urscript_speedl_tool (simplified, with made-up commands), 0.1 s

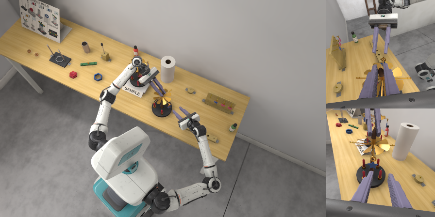R 123 1474 650, -44 53 73, 86 0 51, 39. L 23 1411 742, 61 57 -55, -67 0 -74, 16. Base. Camera 1642, 2 91 41, 100 -2 0

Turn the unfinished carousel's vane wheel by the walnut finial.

right: speedl(in_tool([-0.060, 0.205, -0.073, -0.62, -0.01, 0.43]), a=5)
right: rq_move(186)
left: speedl(in_tool([0.005, -0.002, 0.004, 0.50, 0.00, -0.35]), a=5)
left: rq_move(238)
set_base([0.000, 0.000, 0.00])
